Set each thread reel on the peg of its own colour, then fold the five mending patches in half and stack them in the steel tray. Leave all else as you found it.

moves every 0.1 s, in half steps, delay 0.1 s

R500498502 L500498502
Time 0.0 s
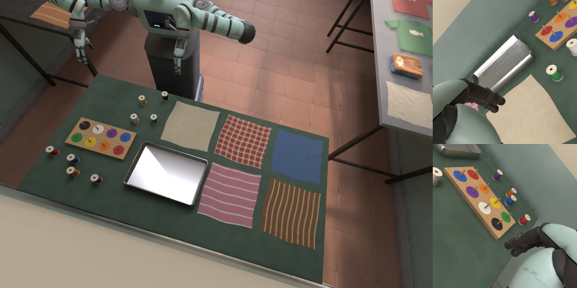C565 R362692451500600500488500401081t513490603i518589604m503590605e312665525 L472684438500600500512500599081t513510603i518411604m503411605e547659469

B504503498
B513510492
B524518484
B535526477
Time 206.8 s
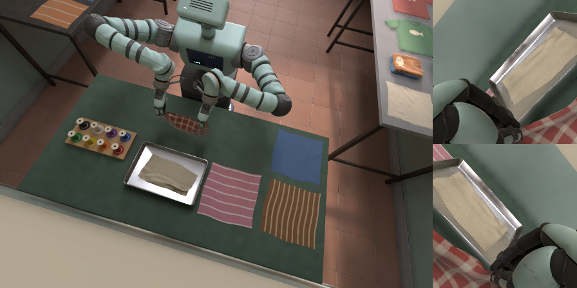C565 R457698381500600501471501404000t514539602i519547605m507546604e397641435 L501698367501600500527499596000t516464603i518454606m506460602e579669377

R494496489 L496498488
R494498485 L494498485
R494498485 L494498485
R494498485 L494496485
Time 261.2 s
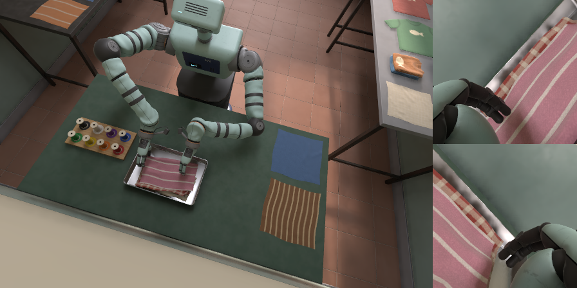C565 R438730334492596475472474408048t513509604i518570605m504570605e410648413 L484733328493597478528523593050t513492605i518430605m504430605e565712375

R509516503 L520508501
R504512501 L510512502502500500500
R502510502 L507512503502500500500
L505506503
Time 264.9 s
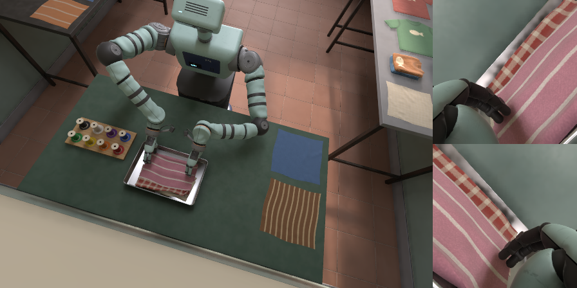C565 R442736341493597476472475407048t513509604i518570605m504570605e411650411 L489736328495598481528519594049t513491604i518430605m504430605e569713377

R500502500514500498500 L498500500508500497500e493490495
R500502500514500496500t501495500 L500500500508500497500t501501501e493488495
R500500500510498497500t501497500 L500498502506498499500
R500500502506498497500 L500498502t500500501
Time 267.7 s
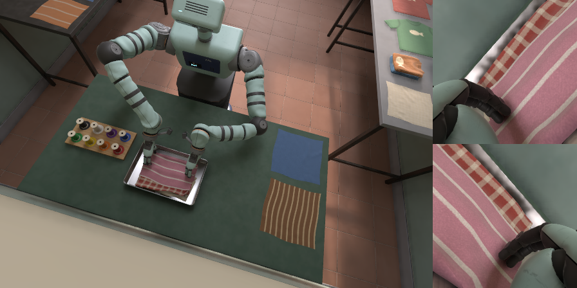C565 R442737340499600496472495404047t512510605i518570605m504570605e412649411 L489737327498600494528506596048t513491604i518430605m504430605e567710375

Lm500501500
hold
R500502500t501504500i500497500m500499500 L500502500t500496500i500503500
R500502498t501512499i500492499m500496499 L500502498t501487499i500509500m500504500
R497502496t502524496i499484498m500491499 Lt502474495i500517498m500509499
R497504496t503534489i499478494m500487497 L497502496498500500500t504463487i499525493m500514496
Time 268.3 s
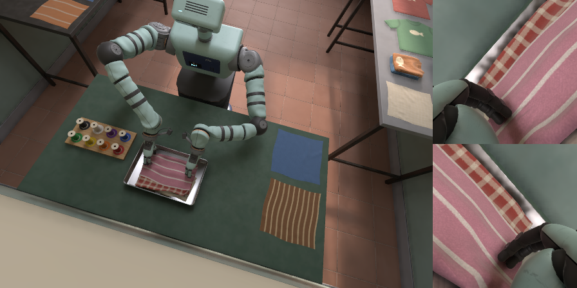C565 R442738340499600495472495404037t513517604i518564605m504567605e412650411 L489738327498600494528506596037t513484604i518436605m504433605e567710375

R499502496t502526491i500482495m500488497 L497500496t503472489i499521494m500514497
R500500498498500502500t501510497i500491498m500492499 L498498498498500500500t501490497i500509498
R500498500t500501501i500496500m500498501 L500498500t500497500i501505500m500503501
R500500498498500500500t499493503i500502501m500502502 L500500500498500500500t499506503i501499501m500497502
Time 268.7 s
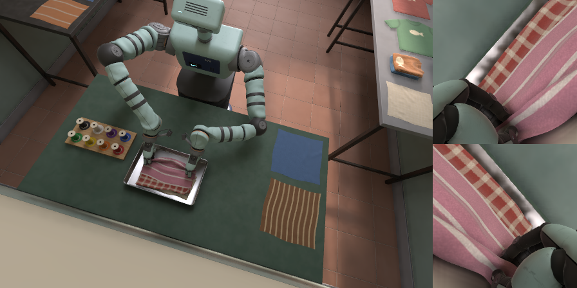C565 R442738339498600495472494404002t515538599i517551602m504554602e412650410 L489738326498600493528508596001t515462599i517450603m504447602e566710375

R497502496t498485505i500507502m500505502 L500500498496500501500t498515505i500493502m500494503
R498502498498500500500t498483505i500509503m500505502 L497500496t498518505i500490502m500494502
R498504498t499488503i500507503m500503502 L497502496498500500500t499515504i500492502m500497502
R497506496t499490502i501504501 L499504496t499512502m500498501
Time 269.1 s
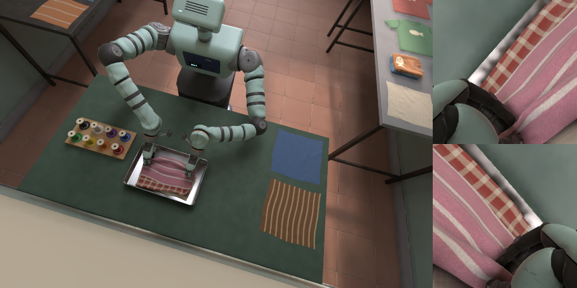C565 R442738338497600493472493404018t513527603i517557605m504559605e412651410 L488738325498600491528510595018t513473603i517443605m504442605e566710375

Rt499490502i501503501 L500506498t499511502i500498501
R498506500498500500500t499490502 Lt499511501i501500500
Rt499490502 Lt499511502
Rt499490502m500499500 L500506500498500500500t499511502
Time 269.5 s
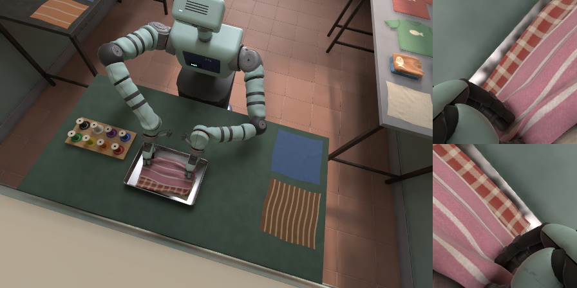C565 R442738337497600492472492404022t513524604i518559606m504559605e412651410 L488737324497599490528510595022t513476604i518442606m504442605e566710375

R500508500t499489502i500500499 Lt499511502
Ri500499499 L500508502i499500500m500501500
Ri499498499 Lt500510501i499501500
Rt500490501
Rt500490501i500499500
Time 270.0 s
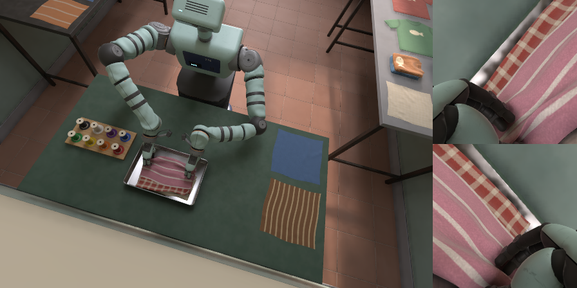C565 R442737337498600492472492404023t512522605i518558605m504558605e412651410 L488737324497599490528511595024t512479604i518442605m504443605e566710375

Rt500496501i500498501m500498500 Lt500503501i500502500m500502500
R498506500t501504499i500498499m500498499 L500506500t501492499i500506499m500503499
R498504498t502517495i500490497m500494498 L500504498t502480494i500513496m500507498
R497502496t504529488i499482493m500490496 L499504496500500500500t504468486i499521492m500511496
R499500496t505533482i499479491m500488495 L499500496t504469483i499520490m500512495
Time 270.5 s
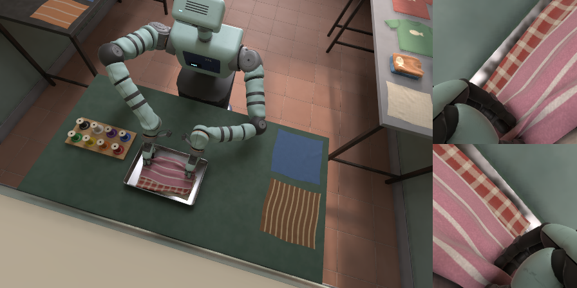C565 R441738337497600493472492404015t513527603i518554604m504555604e412651410 L488738324497599490528510595011t513471603i518449604m504446604e566710375

R500496498t503524486i499483492m500490496 L500496498t504476486i499517492m500510496
R500498500t504524486i501482492 L500498500t504475486i500519492
R498500498m501491497 L500498498t503474485i498520491m501507498
R498502498t503525485i497480491m501490497 L499500496t504474484i498521490
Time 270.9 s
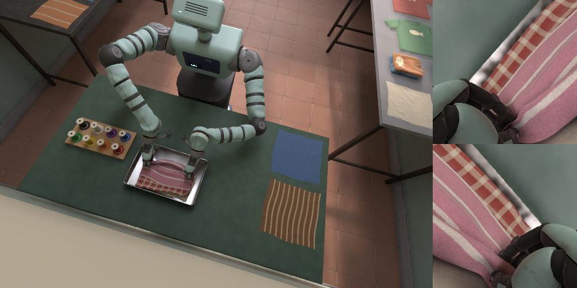C565 R441738336497600492472492404000t515537600i519549603m503549603e412651410 L488738323497599490528510595000t514463601i519452603m503454602e565710375

R500504498t504526484i500479490m501490496 L498502498t505473483i499523488m501508497
R500504498i500478490m500489496 L498504498t504472483m500509496
Rt503527483m500489495 L500504498t505471482i499524488
Ri498478489 Lm500509496
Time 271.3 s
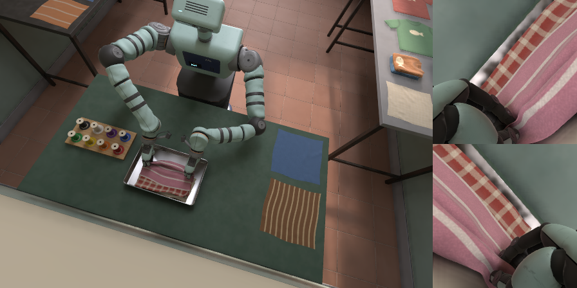C565 R441738335497600492472491404000t515537601i518549604m504548604e412652410 L487738322497599490528511595000t514463601i518452604m504455603e565710375

Rt503528482i498477488m500489494 Lt505470481i498525487m501510495
hold
hold
R498504500m502489495
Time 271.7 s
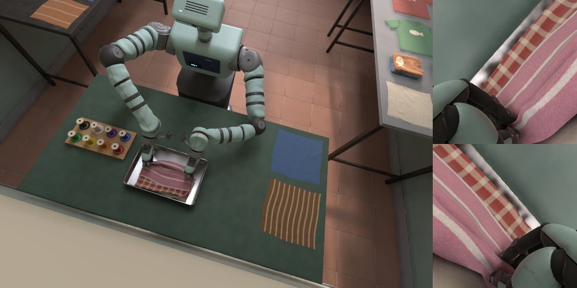C565 R441738335497600492472491404000t515537601i518549604m502547604e413652410 L487738322497599490528511595000t514464602i518453605m506456603e565710375

hold
hold
hold
R500504502t503529482
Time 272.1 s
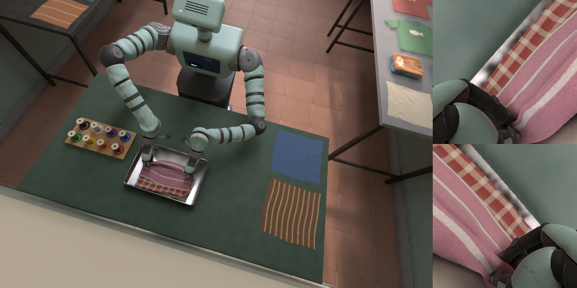C565 R441738335497600492472491404000t515537601i518549604m505547604e412652410 L487738322497599490528511595000t514464602i518453605m507456603e565710375

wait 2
Rm500488494
hold
Rm499488494
hold
L500502500
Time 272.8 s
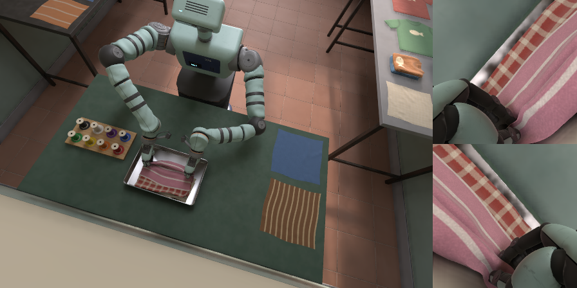C565 R441738335497600492472491404000t515537601i519549604m506548604e413652410 L487738322497599490528511595000t514464602i518453605m507456603e565710375

R500500500 L500500500
R500498500i498476488 L500496500
R500492500 L500492500t504469480
R500486502498502500500m501488494 L498486500498500500500
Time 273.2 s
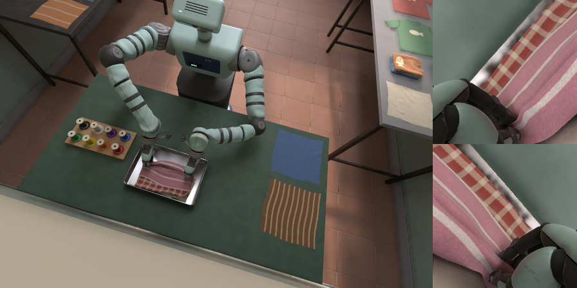C565 R441738335497600492472492404000t515537601i518549604m503547604e413652410 L487737322497599490528511595000t514464602i518453605m507456603e565710374

R500480502t504530481 L498480500
R502478502496500501500 L498478500
R502478502 L498478500
R500478502498500500500i499475487 L498478500498500500500
